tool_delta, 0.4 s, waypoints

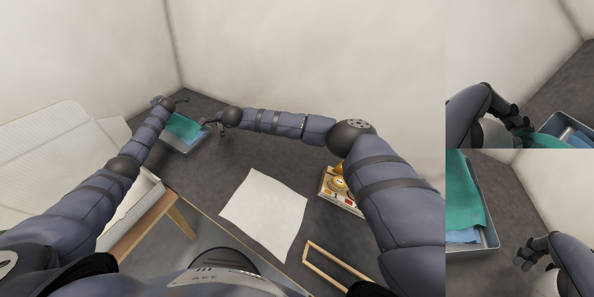R -9 484 519, -3 99 14, -21 -14 97, 46, tips 15 16 125, 24 78 125, 6 77 126, -10 40 66, -22 39 59. L -321 493 692, -24 90 36, 50 43 -75, 0, tips 14 -38 124, 25 -48 125, 6 -50 125, -10 -43 56, -22 -42 51. Base. Head 5 50. Camera 1437, 0 77 64, 100 0 0

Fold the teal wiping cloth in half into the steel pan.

R500500500500500500501t500500500i500500500m500500500r500500500l500500499 L512502526500501502500t503481493i496509496m499509495r500500500l500500500 B500500500 E501500
